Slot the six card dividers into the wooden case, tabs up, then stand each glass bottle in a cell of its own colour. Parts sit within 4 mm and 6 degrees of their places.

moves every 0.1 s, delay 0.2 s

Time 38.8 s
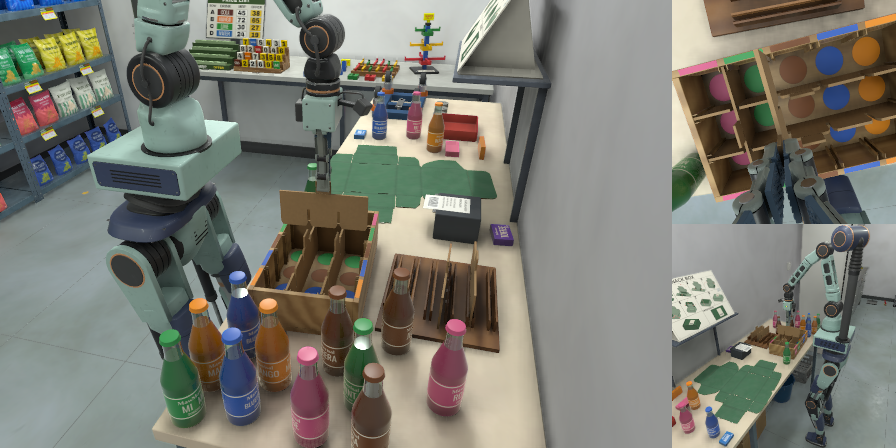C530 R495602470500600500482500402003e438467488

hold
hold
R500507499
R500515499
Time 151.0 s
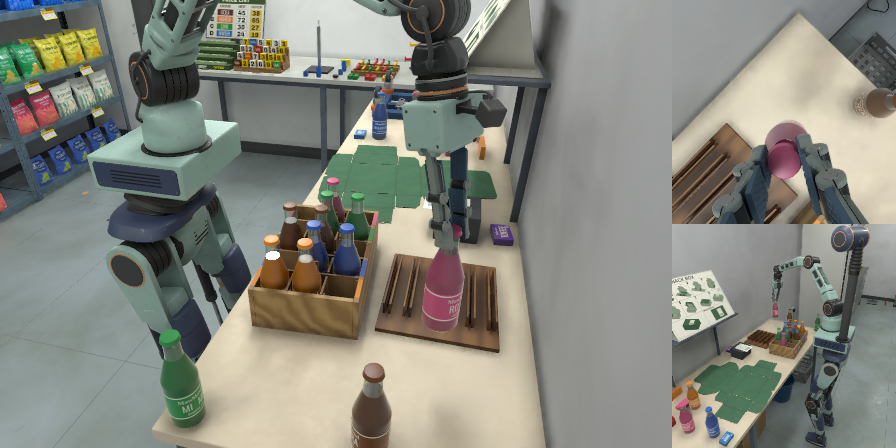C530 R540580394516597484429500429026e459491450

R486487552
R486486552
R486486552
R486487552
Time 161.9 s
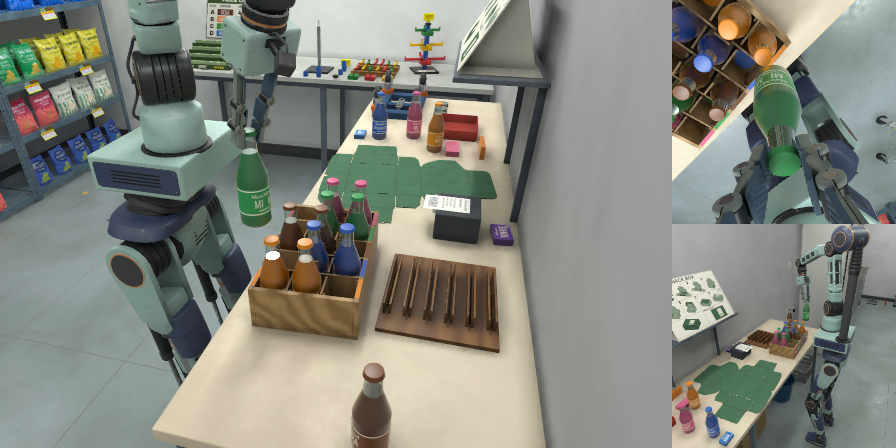C530 R466561440476594523429499429026e424465482

R519493551
R519495551
R518500549
R514517538
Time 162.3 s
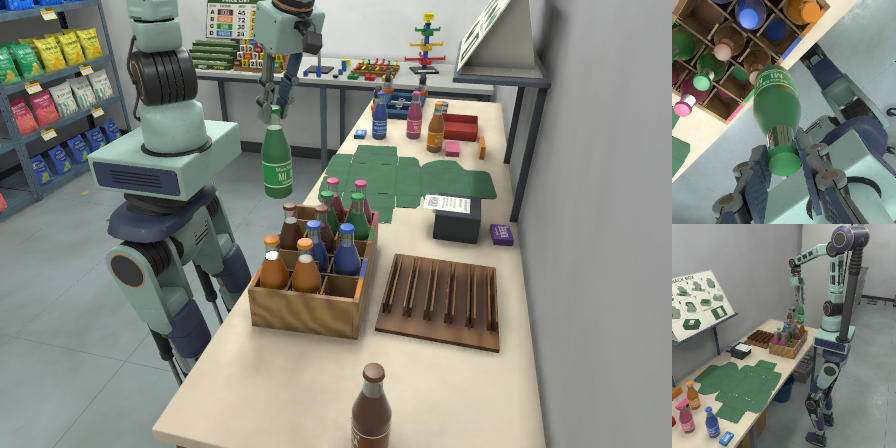C530 R474559463476594523429499429026e421464491

R510534525
R505540512
R502537503
R500526500
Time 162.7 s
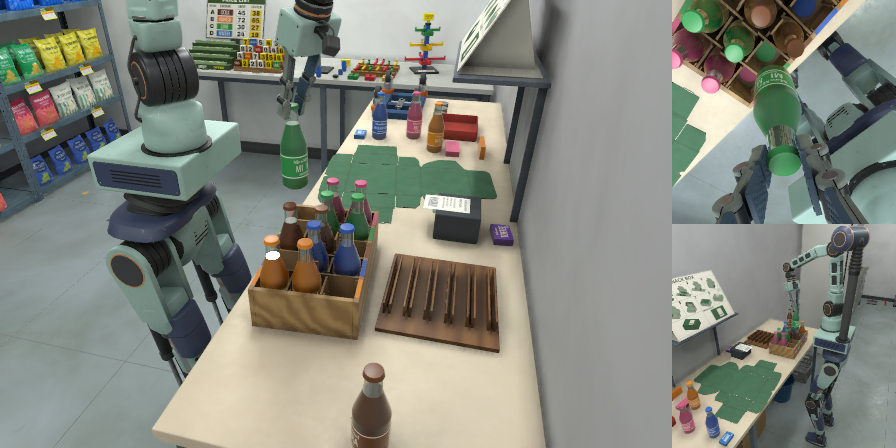C530 R480566480476594523429499429026e423464492

R500516499
R500506499
hold
R500499500
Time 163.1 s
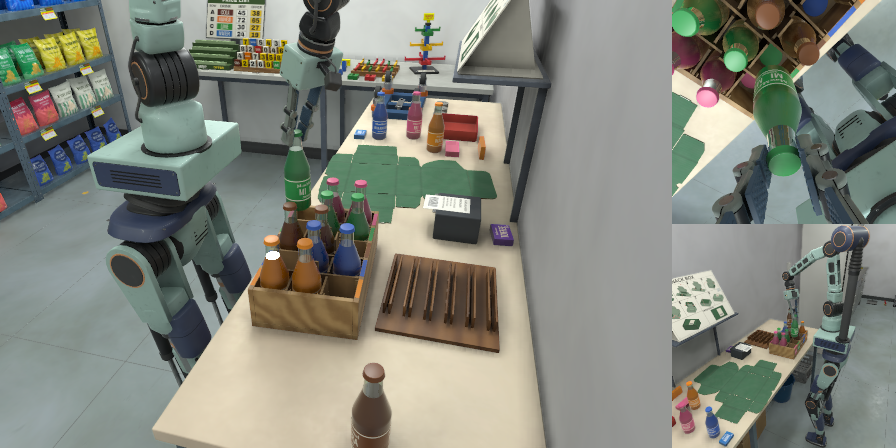C530 R481578481476594524429500429026e428465487

hold
R500501500
R500509499e504501491
R500517499
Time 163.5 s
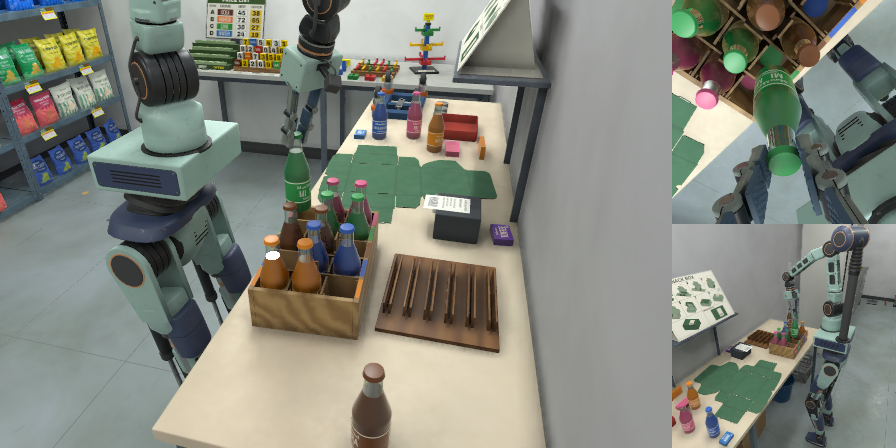C530 R481579481476594524429500430026e428465486

R500522499
R500523500
R500524500
R500526500
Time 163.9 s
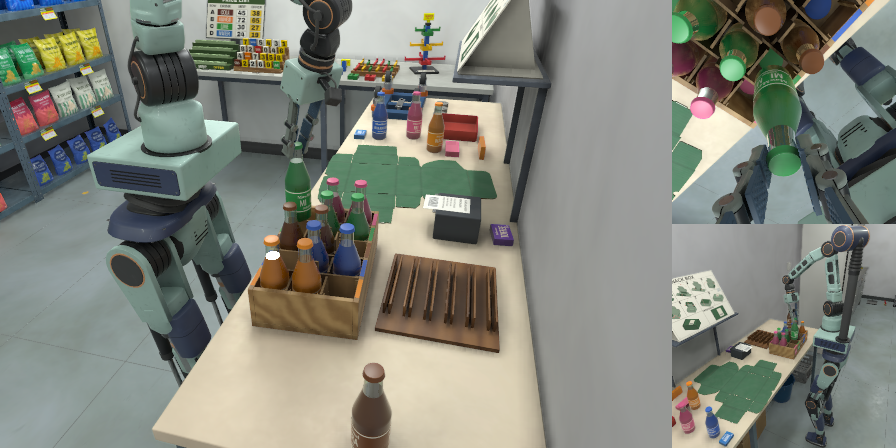C530 R481586481476594524429500429026e431466482

R500532500
R500535500
R500533499
R500526500
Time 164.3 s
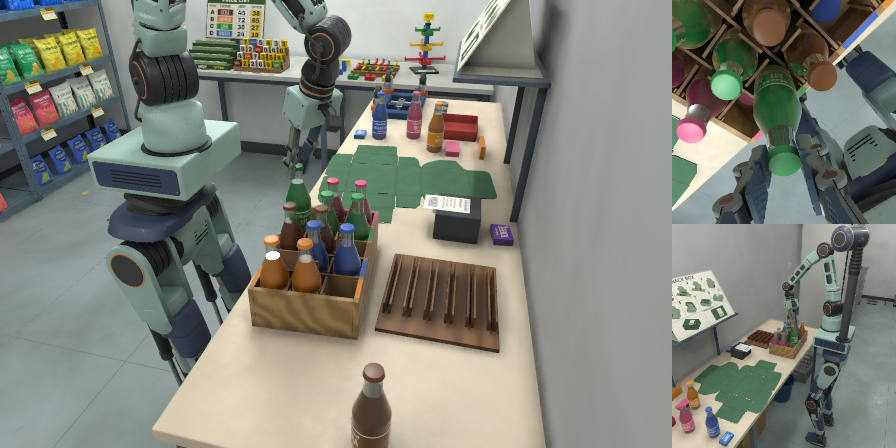C530 R481597481476594524429500430026e438469474

R500517500
R500510500
R500504500
hold
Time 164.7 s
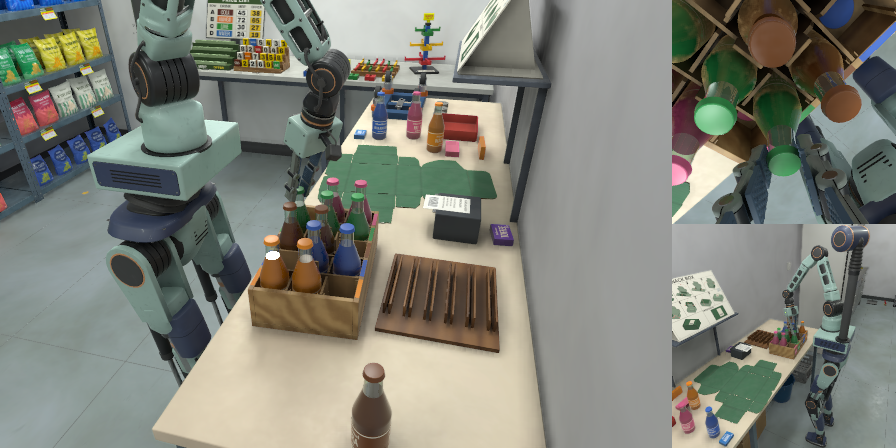C530 R481612480476594524429500430026e446474467

hold
R499503500500500500519
R499502500
R500500500
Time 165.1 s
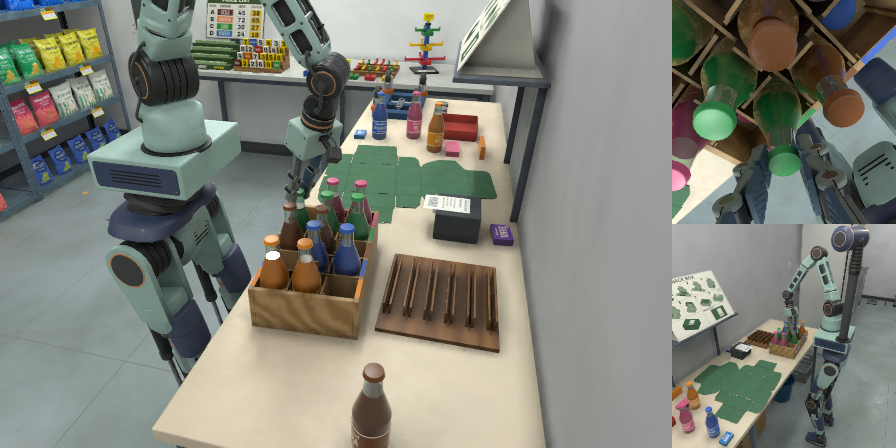C530 R481612480476594524429500430026e447475467

hold
R500498500
R500495500
R500485500
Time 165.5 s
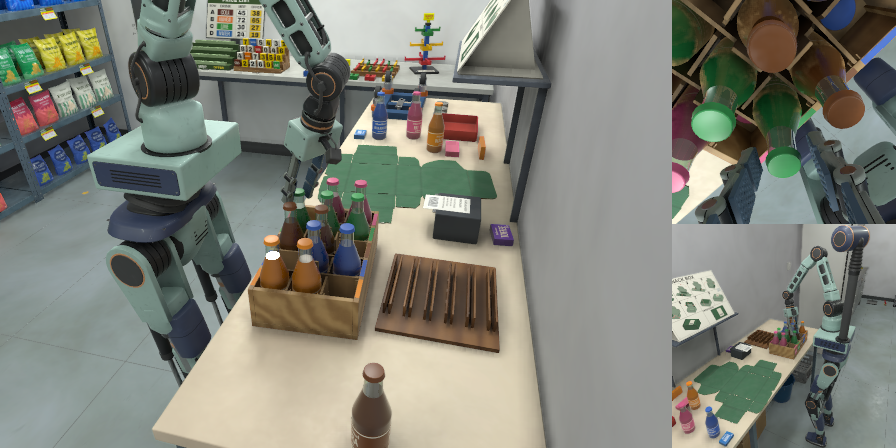C530 R481612480476594524429500430045e447475467

R501476496e483490509
R505475481499501499500e482492505
R510479464498502498500
R513488453496503497500
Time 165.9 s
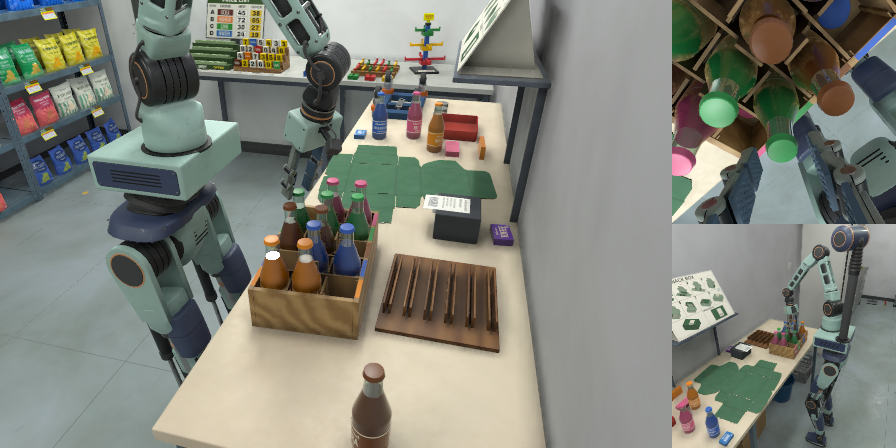C530 R481606480476594524429500430045e443472469

R513497449495504496500
R514501448495504495500
R515502447494504495500
R514501449494504495500
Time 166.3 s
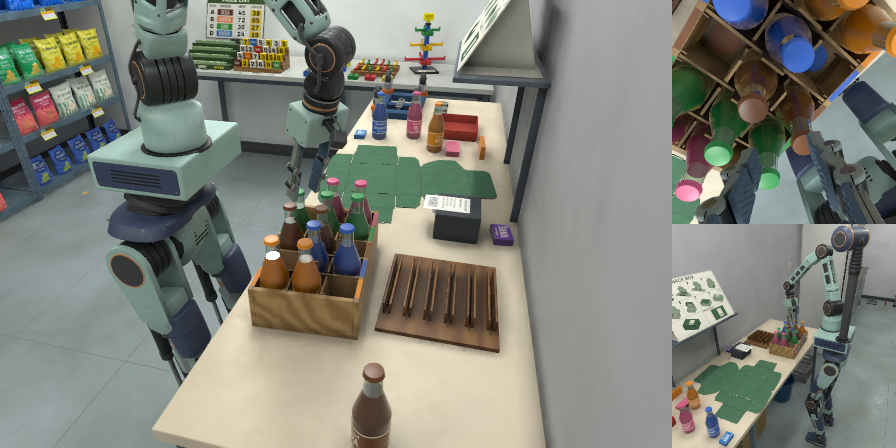C530 R486600461482596520426500433045e439472467

R514501449494505495500
R514501448493505495500
R514501447493504496500e503509482
R514500448494504496500
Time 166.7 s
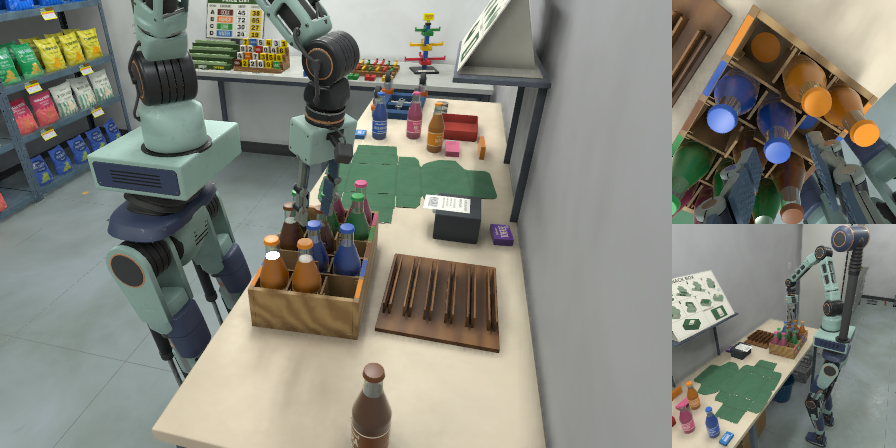C530 R492601438490599513421501438045e440475461

R515501448493505495500
R515501449493505495500
R514500448493504496500
R514500448493504496500
